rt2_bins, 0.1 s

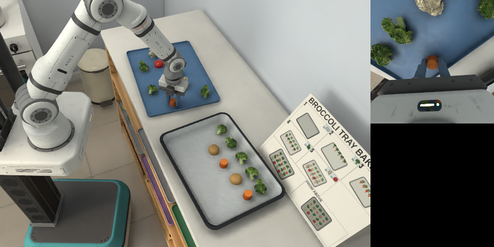R 498 232 23, 0 1 -100, 94 -35 0, 29. Base. Camera 514 -705 1030, 3 63 -78, 100 0 4

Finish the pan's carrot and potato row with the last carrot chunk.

0 128 128 133 128 128 128 197 128 128 128
